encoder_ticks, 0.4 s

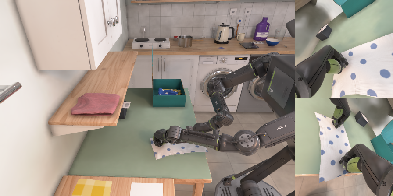R joints 58 11 -92 98 19 -102 109, 448 -2 834, 7 -3 -100, 91 -40 7, 0, tips 13 48 122, 21 49 125, 2 47 124, -13 47 122, -27 49 109. L joints 59 9 -57 40 83 -49 -51, 641 27 834, 7 -12 -99, -49 86 -14, 0, tips 13 -50 121, 21 -50 125, 2 -48 124, -12 -47 121, -27 -49 109. Torso joints 458. Base. Camera 667 852 1625, 6 -86 -51, -100 -5 -3
2709,2174,1000,3165,2267,888,3293,0,13,48,122,21,49,125,2,47,124,-13,47,122,-27,49,109,2723,2149,1405,2499,2998,1493,1471,0,13,-50,121,21,-50,125,2,-48,124,-12,-47,121,-27,-49,109,458,0,0,2048

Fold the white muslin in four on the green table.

2690,2152,1011,3152,2264,842,3334,0,21,77,103,19,28,115,5,38,119,-13,47,122,-27,49,109,2737,2108,1420,2436,3027,1460,1380,0,20,-78,103,19,-30,115,5,-39,120,-12,-47,122,-27,-49,109,458,0,0,2048
